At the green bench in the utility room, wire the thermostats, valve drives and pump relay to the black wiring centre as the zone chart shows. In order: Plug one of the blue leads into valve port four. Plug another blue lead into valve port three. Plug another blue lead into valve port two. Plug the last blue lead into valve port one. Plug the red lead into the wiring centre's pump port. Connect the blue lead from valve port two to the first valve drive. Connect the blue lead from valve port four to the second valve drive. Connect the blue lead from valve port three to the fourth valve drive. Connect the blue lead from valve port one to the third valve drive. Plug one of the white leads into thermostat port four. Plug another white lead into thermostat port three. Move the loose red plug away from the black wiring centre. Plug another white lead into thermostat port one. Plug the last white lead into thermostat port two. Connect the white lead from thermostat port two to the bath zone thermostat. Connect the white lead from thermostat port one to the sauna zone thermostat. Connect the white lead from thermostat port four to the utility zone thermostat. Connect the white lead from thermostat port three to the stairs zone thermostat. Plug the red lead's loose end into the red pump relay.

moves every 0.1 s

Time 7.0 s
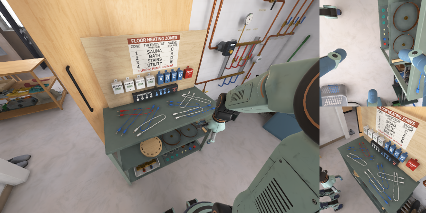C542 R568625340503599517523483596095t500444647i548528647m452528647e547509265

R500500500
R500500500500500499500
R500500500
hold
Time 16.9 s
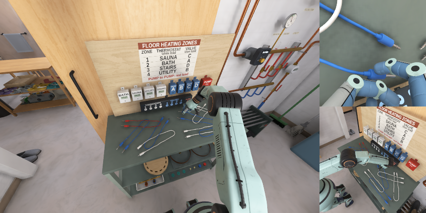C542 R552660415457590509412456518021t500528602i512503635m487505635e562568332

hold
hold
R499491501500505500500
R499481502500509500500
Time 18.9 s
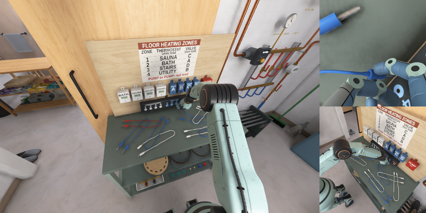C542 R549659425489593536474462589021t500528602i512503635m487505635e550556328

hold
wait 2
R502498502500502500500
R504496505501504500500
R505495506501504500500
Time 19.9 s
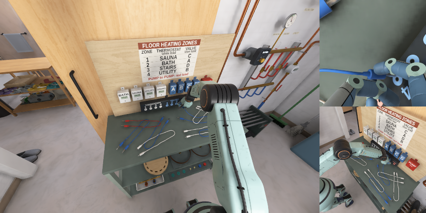C542 R552656428492591540481459589021t500528602i512503635m487505635e551556328

R501498506500502500500
R500499506
R499500506
R498500505
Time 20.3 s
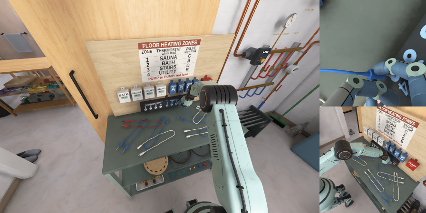C542 R552655431493591540483460590021t500528602i512503635m487505635e551558329

R497500505
R498501504
R500501505
R500500505
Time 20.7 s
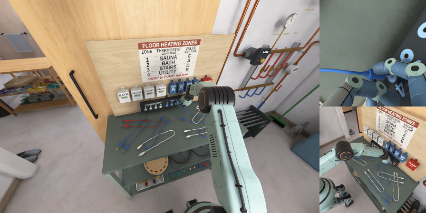C542 R551656433492591540483460590021t500528602i512502635m487505635e551560330

R500499506
R499499506
R498499506
R497500506
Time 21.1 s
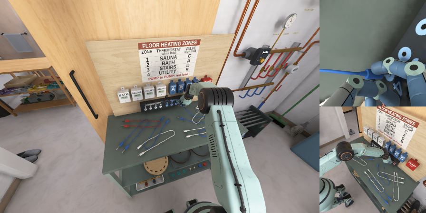C542 R551655434492592540483460590020t500528602i512499634m487503634e550561331

R496501507
R498501506
R499500506
hold
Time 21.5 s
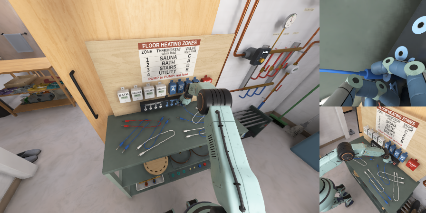C542 R551655436493592540483460590020t500529602i512499633m487502634e550563332

hold
hold
Rt500500501i508505501m493504499
Rt500499498i511513508m488511507
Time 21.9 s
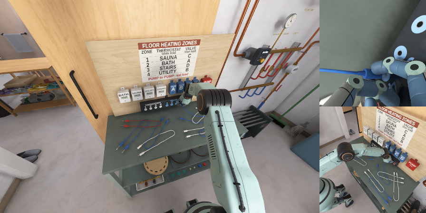C542 R550655437493591540483459590023t500528602i514501633m485504633e550563332

Ri509516508m489513507
Ri508512506m493508506
R500499501i505510505m498502504
Ri505510504
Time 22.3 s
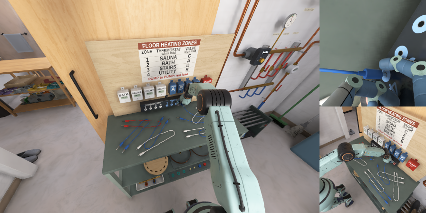C542 R551656436492591540482460590036t500527600i521508640m476514641e550564332

Rt500500501i504511504m500498503
Rt500501501i503511504
Rt500501502i503512504
Rt500501502i503513504
Ri504514504
Ri506515504
R499500502i508516503
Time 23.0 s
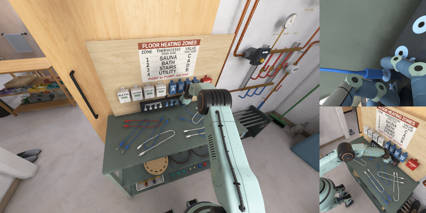C542 R551655436492591540482459589038t500529602i523511645m476512643e550564332

R500498499500500500500i508516502
R501497495499498500500i507514500
R502496492498497499500i506510499
R503496490498497499500i502502497
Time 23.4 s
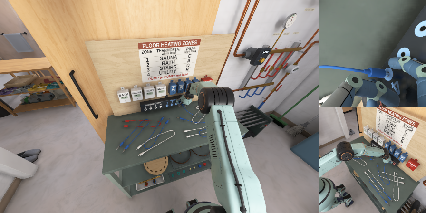C542 R551655434491592539479460589045t500529603i528522645m476512643e551561331

R503496489498497500500i497491498m501500501
R503497490498497500500i494490501m502500502
R502498494m502500502
R501499498i495497502m502500502
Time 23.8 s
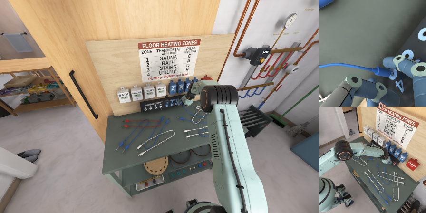C542 R552653430490593536475462589039t500529602i524513645m477512645e552558329

Ri497499501
Ri498499501
Ri493496502m508496501
Ri492496501m509495500
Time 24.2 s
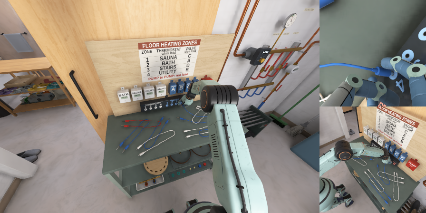C542 R553653430490593536475462589035t500529603i521512647m479512647e552558329

Ri491495499m510495499
Ri488494497m511494497
Ri488493496m512494496
Ri488493495m512494495
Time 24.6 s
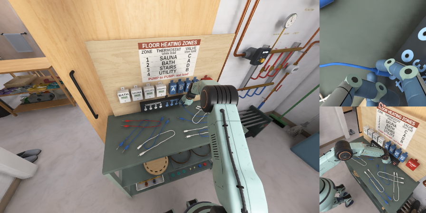C542 R552653430490593536475462589021t500529603i513507647m489504646e552558329

Ri487494494m512495495
Ri489496495m507500498
Ri494502498m505501499
Rm504501499
Rt500499498i495503499
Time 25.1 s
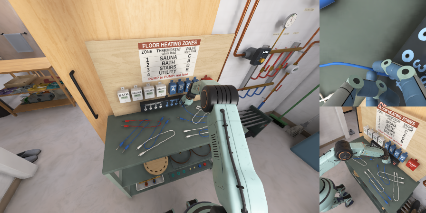C542 R553653430490593536475462589016t500528602i510503645m492503645e552558329

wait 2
R500500502
R500499502
R500498504
R499498505
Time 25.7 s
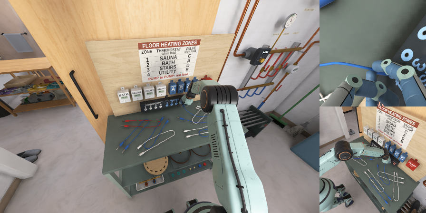C542 R553653430490593536475463589015t500528601i510502645m492502645e552558329

R497499506
R496500507
R497502508
R498503509t500500499
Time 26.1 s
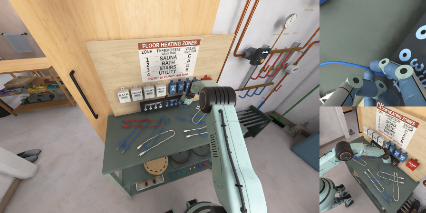C542 R552653432490593536475463589015t500528601i509498644m492497644e551560331

R499502511m504506500
R499502511t500500499i497510502m503508502
R499500512i495510501m504508501
R499499513
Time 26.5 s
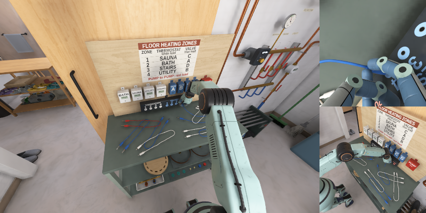C542 R552653434490593535475463590018t500528599i511493643m493493642e552562332

R497499513t500500501
R496500511
R495500510
R495501511
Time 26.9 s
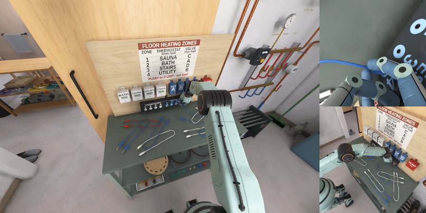C542 R551652436490593535475463590018t500528601i510493642m492493642e551565333

R495502512
R496503513
R498503512
R499503511
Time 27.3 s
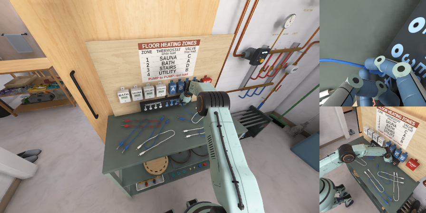C542 R551653438490593535475464590022t500528600i510489641m493489640e551567334

R499502510
R498501510
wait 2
R498501506
R500501502
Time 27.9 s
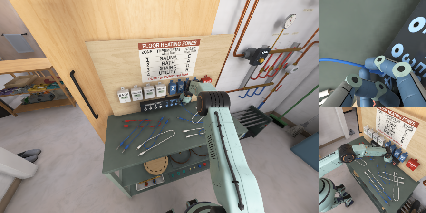C542 R551653438490593535475464590022t500528600i511489641m493489640e551566334

R501501499
R501501497
R501501496
R502501496t500500499
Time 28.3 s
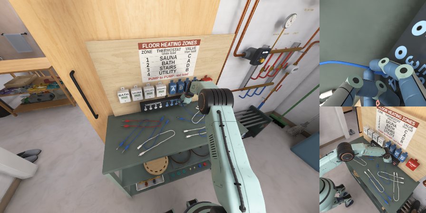C542 R551653434490593536475463589015t500528600i510498644m492498644e551562332

Ri494508500m505506500
R500500500i493506499m506505499
R500500501t500500501i492505498m506505499
Ri492505498m507505498
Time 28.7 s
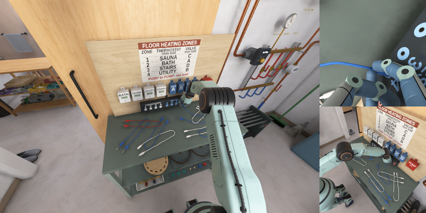C542 R552653433490593536475463589015t500528600i510502646m493502645e551561331

Rt500500502i507504500m493504500
Rt500501502i507504499
Ri507503499m492503499
Rt500500498i507504499m493503499
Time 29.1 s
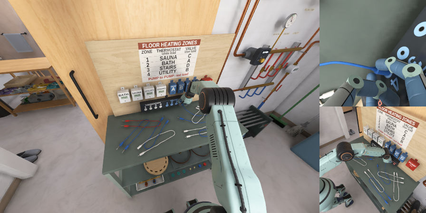C542 R552653433490593536475463589023t500528602i516505644m487505644e552561331

Ri507505498m492504499
Ri507506501m492506501
Ri503505503m495505503
hold
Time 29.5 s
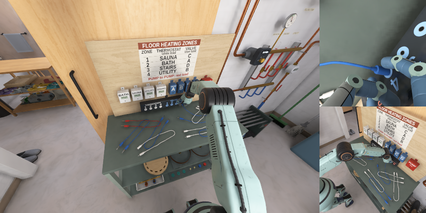C542 R552653433490593536475463589036t500528600i523511645m479511645e552561331

Rt500500501i499501502
Rm500501501
Rt500500502i499500500
Rt500500502
hold
R500499500
R501493498
R502485495
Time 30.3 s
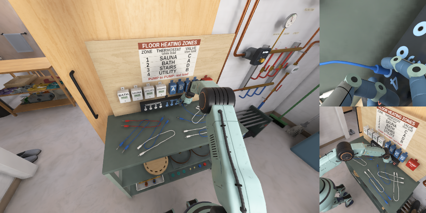C542 R552652433490593536475463589036t500528602i522512646m478512647e552560330

R503480488
R505480480
R508482472
R510486467
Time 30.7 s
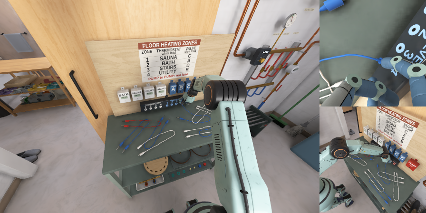C542 R554643425490593537475462589036t500528602i522512646m478512647e552548324

R509490471
R507493479
R503497489
hold
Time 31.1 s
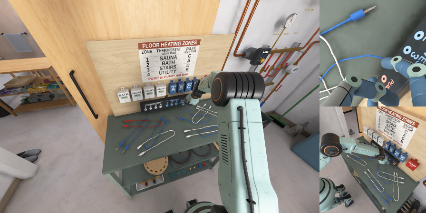C542 R557640415490592537475462589036t500528602i522512646m478512647e553540317

hold
hold
R508501497500504500500t500490511i498499491m502499491
R517502494500510501500t500463527i498499487m502499487
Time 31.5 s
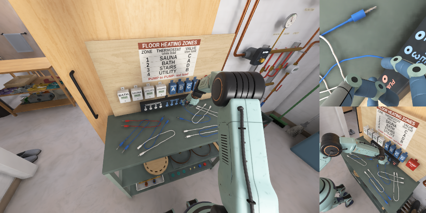C542 R557640415490593536476462589036t500528603i522512646m478512647e553540317

R529502490500516501500t500456528i498500488m502499488
R538503486500521500500t500463517m500500493
R545503484501526499500t500479506
R548505483501528499500t500491502
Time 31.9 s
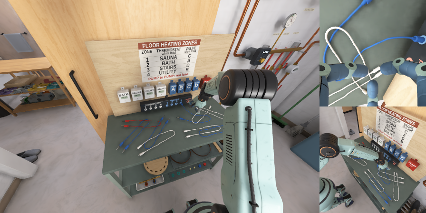C542 R574642409502592538505462592025t500482631i519511633m481511633e557537314

R550505483501528499500t500497501
R550504483501528499500t500499501
R550504483501529499500
R550504483501529498500
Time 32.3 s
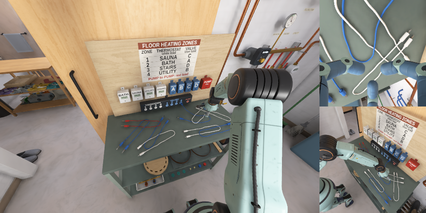C542 R596644402518592536543460581028t500478633i519511633m481511633e562536312

R550505483500528498500
R550506484500528498500
R550510484501529498500
R548516484500528498500
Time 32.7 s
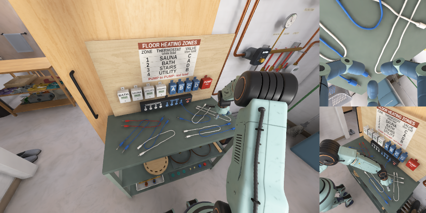C542 R618647394533591526571458556028t500478633i519511633m481511633e569539313

R542523487500524498500
R535528489500520498500
R526525492500515498500
R516518495500509499500
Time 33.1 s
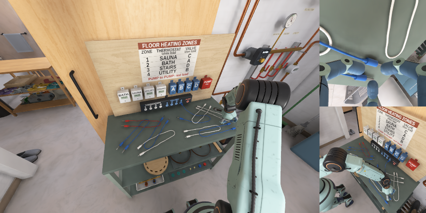C542 R633657388540590515584457532028t500478633i519511633m481511633e576548318

R508509497
R502502499500501499500
R500500500
R500500500500500500500
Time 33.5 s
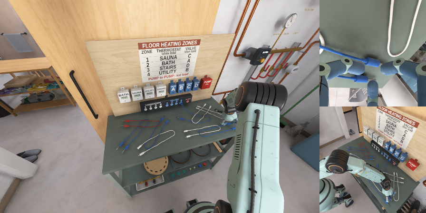C542 R636659388542590513585456529028t500478633i519511633m481511633e577550319

R500500500
hold
Rt500507502
Rt500509506
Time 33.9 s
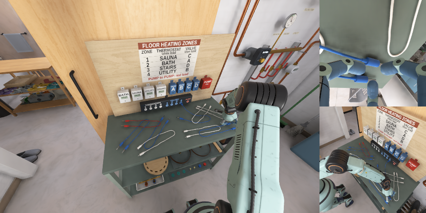C542 R636659388541590513585457529027t500479634i519511633m481511633e577550319

Rt500515498
Rt500520490
Rt500520489
Rt500518487
